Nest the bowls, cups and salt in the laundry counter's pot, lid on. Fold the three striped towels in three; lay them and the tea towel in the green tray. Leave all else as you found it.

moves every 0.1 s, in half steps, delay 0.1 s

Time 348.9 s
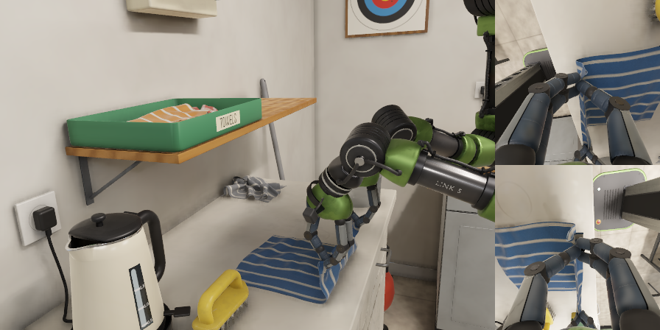C515 R563598477499600500589501455000t500496641i512507644m488506644e655565502 L537598432500600500426500567000t500507644i512496646m488498646e628559387

R483542511 L483542508
R482540512 L480540511
R482538512 L480538511500498500500
R483538511 L482538509
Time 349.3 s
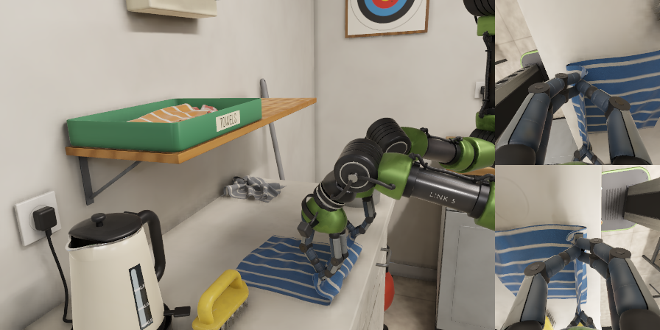C515 R561605478499600500589500455000t500496641i512507644m488506644e656565502 L535605433500600500426500567000t500507644i512496646m488498646e627560387

R483536511 L482536509
R483536511 L483534508500498500500
R486530508 L486530508
R489522506 L489522506
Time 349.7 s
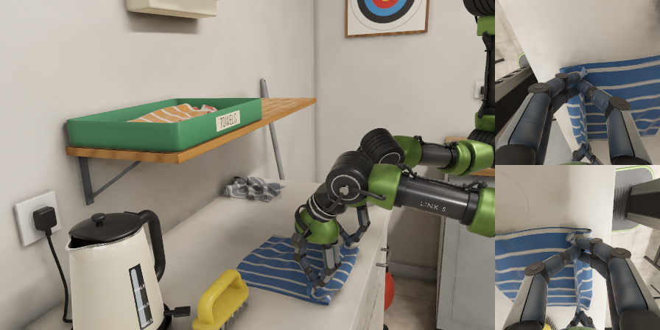C515 R558611480499600500589500455000t500496641i512507644m488506644e655565502 L532611435500600500425501566000t500507644i512496646m488498646e624561388

R494514505
R497506502500500500500 L498506501
hold
hold
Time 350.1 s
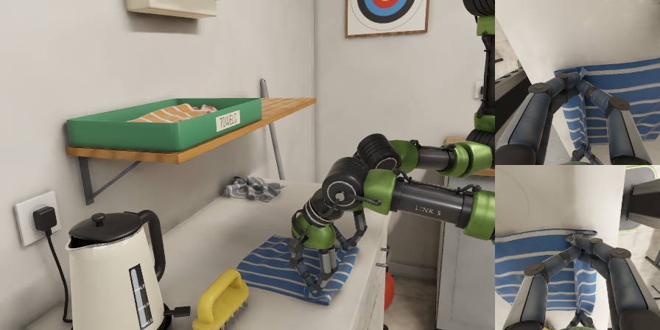C515 R556613480499600500589500455000t500496641i512507644m488506644e654565501 L531613435500600500425501566000t500507644i512496646m488498646e623561389

hold
R495500504 L496500501
R491500507 L492500503
R485502510 L487502506
R485502510 L487502506
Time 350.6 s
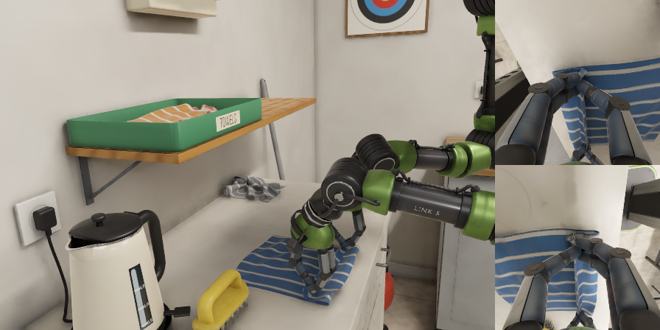C515 R555614481500600500589500455000t500496641i512507644m488506644e653565501 L530613436500600500425500566000t500507644i512496646m488498646e621561389

hold
R495500504 L494500502
hold
hold
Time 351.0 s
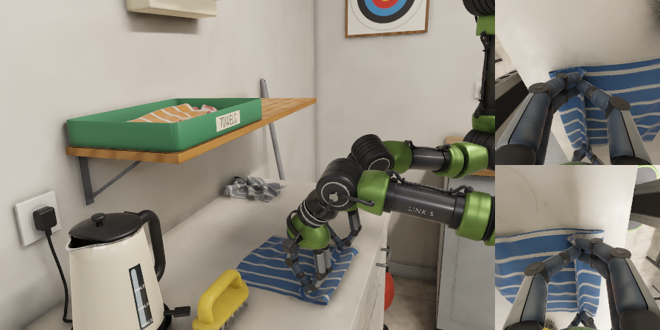C515 R554614482500600500589500455000t500496641i512507644m488506644e652565500 L528614437500600500425501566000t500507644i512496646m488498646e620562390

hold
R495500504t500517490 L497500502t500474484m500520488
R488500507t500509495i500491496m500492496 L489500506t500483490i500512493m500511493
R479500512t500494501i500504500m500505500 L477500510t500501498i500495498m500494498
R471500515t500482504i500514502m500515502 L470500514t500514501i500484500m500484500
